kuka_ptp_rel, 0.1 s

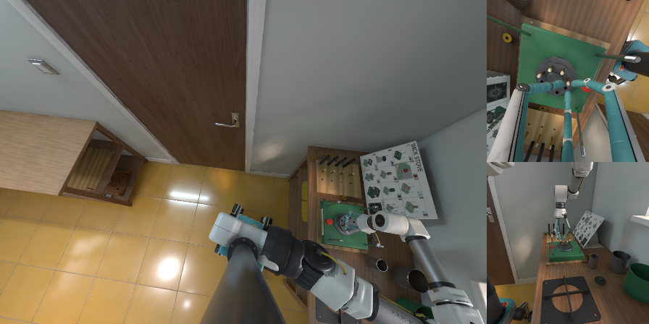R joints 49 107 -72 117 -91 65 102, 275 -483 143, 0 0 -100, -1 100 0, 18, tips 0 -16 199, 13 8 199, -14 8 200. Torso joints 437. Base. Camera 30 10 1136, 34 15 -93, 39 -92 -1

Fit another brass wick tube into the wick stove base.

PTP_REL {A1 0.59, A2 -2.30, A3 2.94, A4 -1.69, A5 0.50, A6 3.54, A7 -1.35}
GRIP(19.1)
